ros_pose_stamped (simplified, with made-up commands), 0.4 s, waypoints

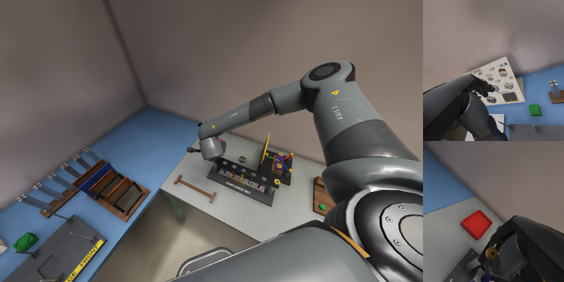R 520 -168 145, 1 -3 -100, 82 -58 3, 22, tips 16 26 123, 25 64 125, 6 65 125, -13 40 66. L 348 602 357, 0 0 -100, -23 -97 0, 96, tips 17 13 122, 29 -106 123, 6 -107 125, -18 -107 121. Base. Head -17 48. Camera 125 -23 722, 64 -20 -74, -30 -95 0
right_pose: {position: {x: 0.5199, y: -0.1681, z: 0.1450}, orientation: {x: 0.888, y: 0.460, z: -0.001, w: 0.016}}
right_gripper: {position: 0.0219}
right_thumb: {thumb_x: 0.0164, thumb_y: 0.0260, thumb_z: 0.1232}
right_index: {index_x: 0.0251, index_y: 0.0641, index_z: 0.1246}
right_middle: {middle_x: 0.0056, middle_y: 0.0648, middle_z: 0.1246}
right_ring: {ring_x: -0.0131, ring_y: 0.0401, ring_z: 0.0665}
left_pose: {position: {x: 0.3478, y: 0.6024, z: 0.3570}, orientation: {x: -0.993, y: 0.117, z: 0.001, w: 0.002}}
left_gripper: {position: 0.0960}
left_thumb: {thumb_x: 0.0169, thumb_y: 0.0127, thumb_z: 0.1220}
left_index: {index_x: 0.0291, index_y: -0.1060, index_z: 0.1235}
left_middle: {middle_x: 0.0056, middle_y: -0.1069, middle_z: 0.1246}
left_ring: {ring_x: -0.0180, ring_y: -0.1070, ring_z: 0.1210}
base: {forward: 0.0000, left: 0.0000, turn_left: 0.000}
head: {pan: -0.302, tilt: 0.834}

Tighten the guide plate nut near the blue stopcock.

right_pose: {position: {x: 0.5210, y: -0.1674, z: 0.1460}, orientation: {x: 0.997, y: 0.078, z: -0.010, w: 0.023}}
right_gripper: {position: 0.0122}
right_thumb: {thumb_x: 0.0171, thumb_y: 0.0334, thumb_z: 0.1219}
right_index: {index_x: 0.0249, index_y: 0.0589, index_z: 0.1239}
right_middle: {middle_x: 0.0056, middle_y: 0.0591, middle_z: 0.1232}
right_ring: {ring_x: -0.0133, ring_y: 0.0407, ring_z: 0.0657}
left_pose: {position: {x: 0.3480, y: 0.6025, z: 0.3569}, orientation: {x: -0.993, y: 0.117, z: 0.001, w: 0.002}}
base: {forward: 0.0000, left: 0.0000, turn_left: -0.001}
